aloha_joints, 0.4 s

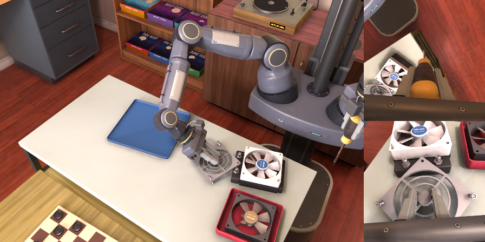R joints 45 58 42 79 -10 73 -112, 483 -211 41, -21 75 -63, 96 27 0, 25. L joints -68 18 -54 92 -5 82 155, 401 137 297, 0 0 -100, 64 77 0, 31. Torso joints 500. Base. Camera 1164 60 963, -60 -36 -72, -51 86 0
[-1.179, 0.322, -0.942, 1.612, -0.082, 1.428, 2.711, 0.28, 0.794, 1.020, 0.736, 1.376, -0.174, 1.267, -1.953, 0.22, 0.500, 0.000, 0.000, 0.000]

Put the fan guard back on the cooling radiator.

[-1.180, 0.322, -0.942, 1.611, -0.082, 1.428, 2.711, 0.15, 0.795, 1.012, 0.739, 1.380, -0.170, 1.271, -1.950, 0.09, 0.500, 0.000, 0.000, 0.000]
